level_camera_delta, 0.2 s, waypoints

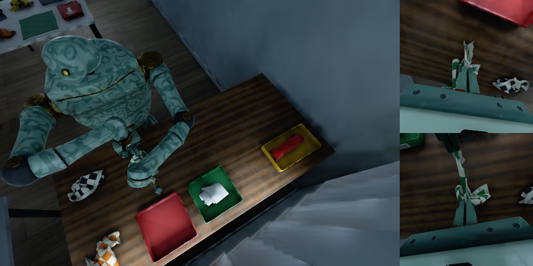R -309 828 276, 11 98 -17, -84 0 -54, 2. L -244 829 174, -15 97 21, -83 -1 -56, 2. Base. Camera 1005, 0 91 42, 100 0 0

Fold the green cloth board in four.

R502501504501506500501 L497502501500507499502 B500500500
